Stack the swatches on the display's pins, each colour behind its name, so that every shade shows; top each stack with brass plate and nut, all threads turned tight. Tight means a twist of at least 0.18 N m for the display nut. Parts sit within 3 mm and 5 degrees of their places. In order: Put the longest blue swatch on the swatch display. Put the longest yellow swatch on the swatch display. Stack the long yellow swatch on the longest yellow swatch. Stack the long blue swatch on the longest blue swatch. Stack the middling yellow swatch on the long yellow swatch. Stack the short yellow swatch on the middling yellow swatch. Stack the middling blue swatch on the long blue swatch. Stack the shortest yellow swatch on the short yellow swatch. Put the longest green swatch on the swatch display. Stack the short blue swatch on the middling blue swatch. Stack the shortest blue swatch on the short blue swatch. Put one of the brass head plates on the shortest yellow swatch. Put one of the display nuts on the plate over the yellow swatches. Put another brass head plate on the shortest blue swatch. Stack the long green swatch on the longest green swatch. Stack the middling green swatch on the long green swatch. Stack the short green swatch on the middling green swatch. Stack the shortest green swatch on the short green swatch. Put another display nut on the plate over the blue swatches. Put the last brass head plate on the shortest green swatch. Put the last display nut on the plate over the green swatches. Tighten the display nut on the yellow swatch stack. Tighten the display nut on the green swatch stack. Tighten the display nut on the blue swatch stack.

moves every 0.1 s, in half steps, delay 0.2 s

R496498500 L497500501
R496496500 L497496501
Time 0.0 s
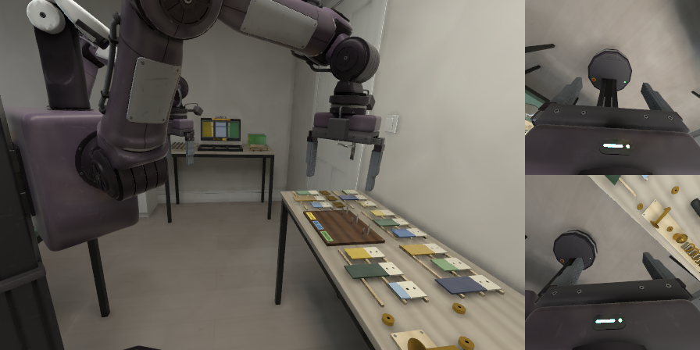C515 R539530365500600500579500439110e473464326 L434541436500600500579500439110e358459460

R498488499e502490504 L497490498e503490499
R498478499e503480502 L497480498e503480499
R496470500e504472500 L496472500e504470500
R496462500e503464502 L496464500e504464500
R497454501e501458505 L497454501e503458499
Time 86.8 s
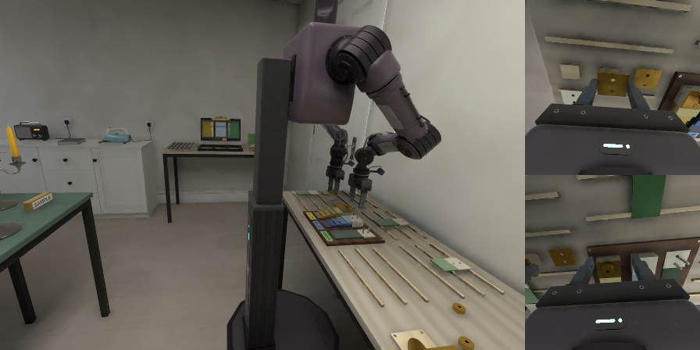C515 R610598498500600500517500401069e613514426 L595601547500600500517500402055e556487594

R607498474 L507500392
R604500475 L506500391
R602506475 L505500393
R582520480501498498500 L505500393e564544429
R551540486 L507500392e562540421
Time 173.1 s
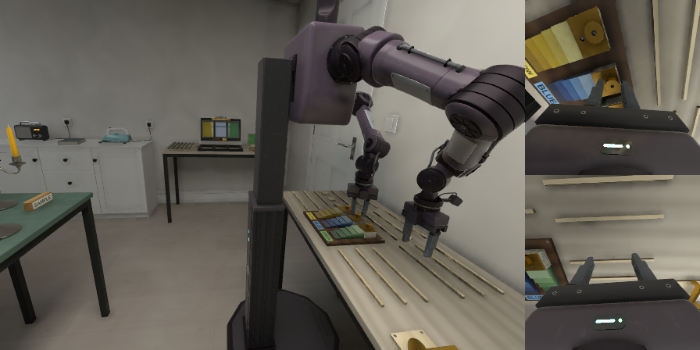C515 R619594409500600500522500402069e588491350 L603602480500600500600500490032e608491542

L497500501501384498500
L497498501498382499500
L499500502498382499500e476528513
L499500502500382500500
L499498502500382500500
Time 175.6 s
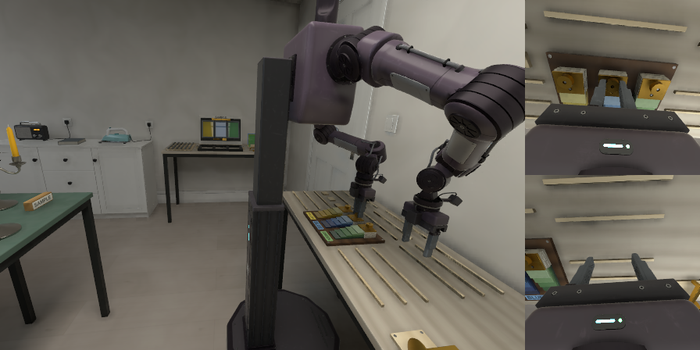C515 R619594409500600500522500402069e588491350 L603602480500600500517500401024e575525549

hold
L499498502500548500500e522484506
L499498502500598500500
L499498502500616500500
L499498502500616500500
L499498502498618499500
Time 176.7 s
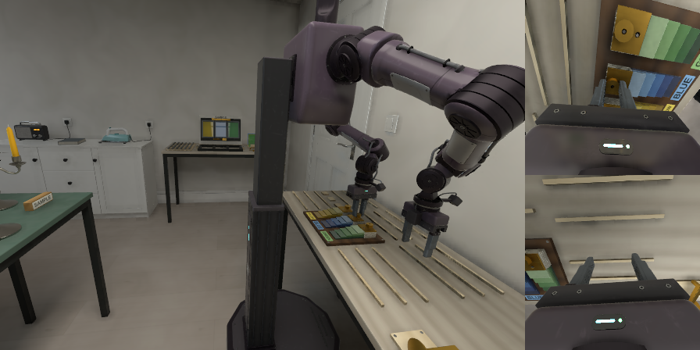C515 R619594409500600500522500402069e588491350 L603602480500600500401500485023e588515551

L499498502500618500500
L499498502500618500500
L499498502500616500500
L499498502500616500500e533460485
L499498502498618499500
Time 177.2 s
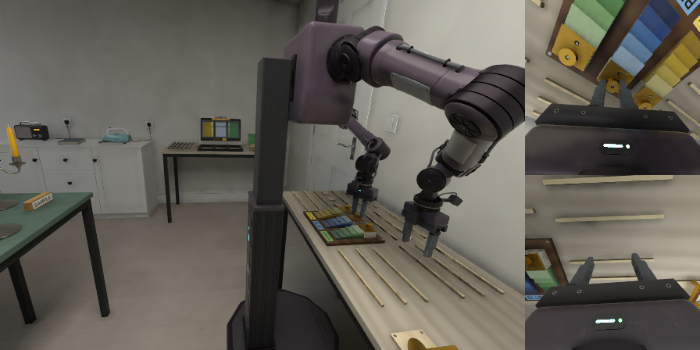C515 R619594409500600500522500402069e588491350 L603602480500600500443500582023e597506549

L499498502498618499500
L499498502501616498500
L499498502501618498500
L500498500500618500500e530454469
L500498500500618500500
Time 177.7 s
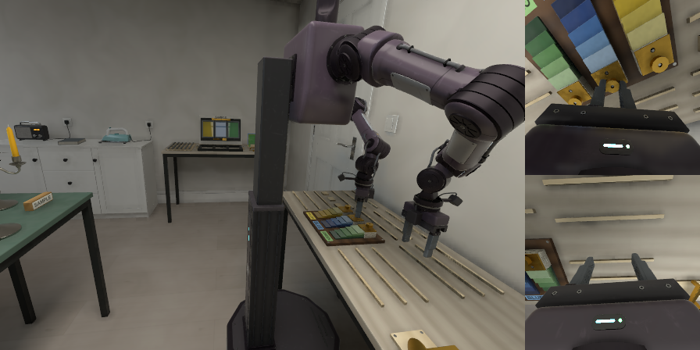C515 R619594409500600500522500402069e588491350 L603602480500600500548500588023e605495545

L499498502498618499500
L499498502498618499500e512472480
L499498502500616500500e505488491
L499498502500616500510e502496492
L499498502501618498509e502498497
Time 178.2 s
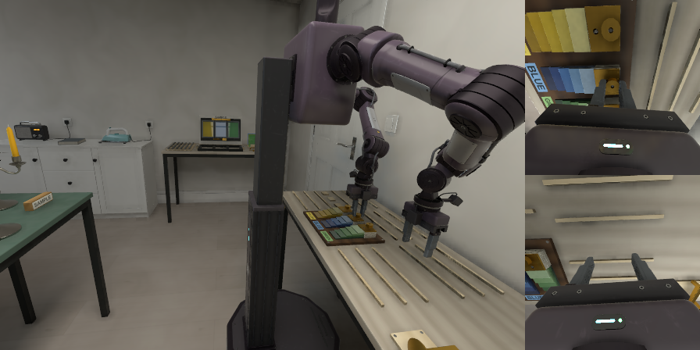C515 R619594409500600500522500402069e588491350 L603602480500600500600500495023e611485537

L499498502501602498500
L499498502500518500500
L497498501500430500500
L496498500500390500500
L496500502500384500500
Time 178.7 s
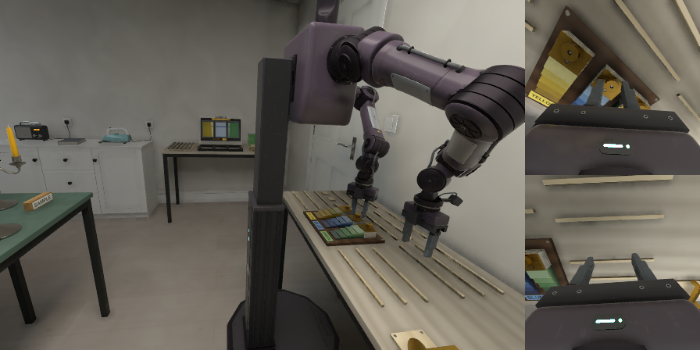C515 R619594409500600500522500402069e588491350 L603602480500600500580500440032e612484536

L498500503500382500500
L499500502498382499500
L497500501499384497500
L497500501500384500500
L497500501500382500500
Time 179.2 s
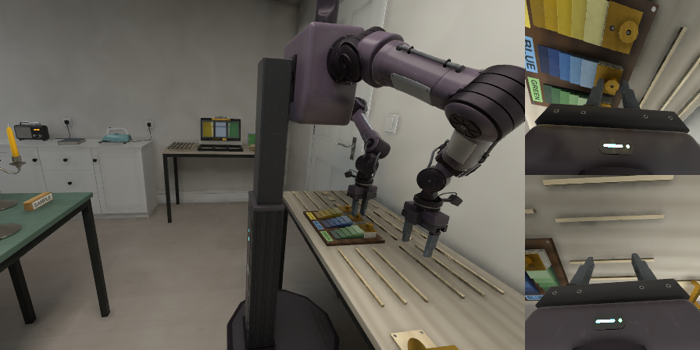C515 R619594409500600500522500402069e588491350 L603602480500600500590500544032e605495545

L499500502500382500500
L499500502500384500500e476528509
L499498502500384500500
L497498501500384500500
L496500502500382500500
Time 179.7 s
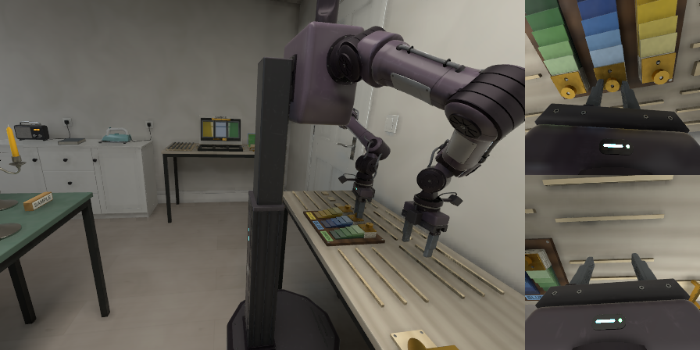C515 R619594409500600500522500402069e588491350 L603602480500600500500500600032e597505549

L497500501500382500500
L499500502501384498500
L499500502501384498500
L497500501500384500500e472526497
L497500501500382500500
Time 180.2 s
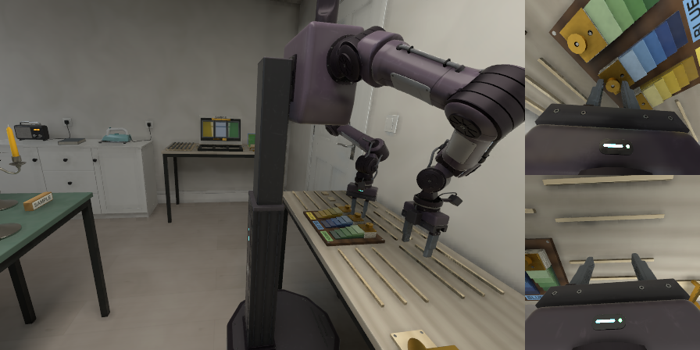C515 R619594409500600500522500402069e588491350 L603602480500600500410500544032e588515551

L497498501500382500500
L497498501500384500500
L499500502500384500500e474520493
L499500502500384500500e482514496
L499500502500384500500e492506498
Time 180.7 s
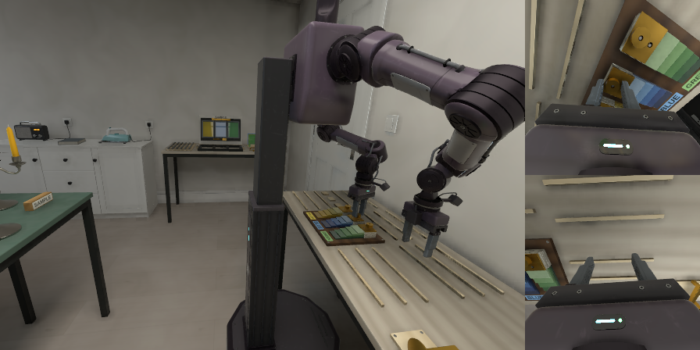C515 R619594409500600500522500402069e588491350 L603602480500600500421500439032e579522550

L497500501500382500500
L498498499501390498481
L497498501501432498500
hold
hold
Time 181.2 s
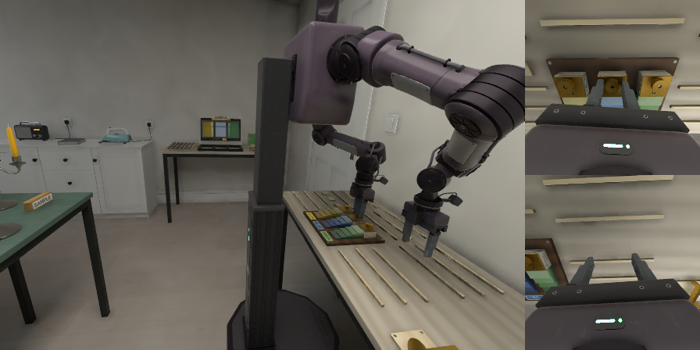C515 R619594409500600500522500402069e588491350 L603602480500600500513500401032e573526548

L497500501
hold
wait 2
L497500501500546500500e523486509
L497500501500592500500e552464518
L499500502499608502500
